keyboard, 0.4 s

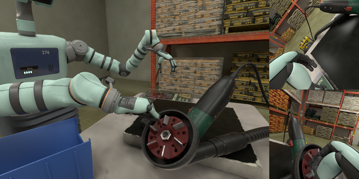R 48 186 347, 56 75 34, 77 -32 -55, 0, tips 18 37 67, 14 43 105, 5 37 63. L 165 114 737, 1 100 5, -86 -2 51, 46, tips 12 -10 104, 18 -69 105, 3 -69 105. Camera 1066, -1 27 96, 100 3 0

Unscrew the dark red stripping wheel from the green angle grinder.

L> a52 f11 s117 i6 e40 l2 x1
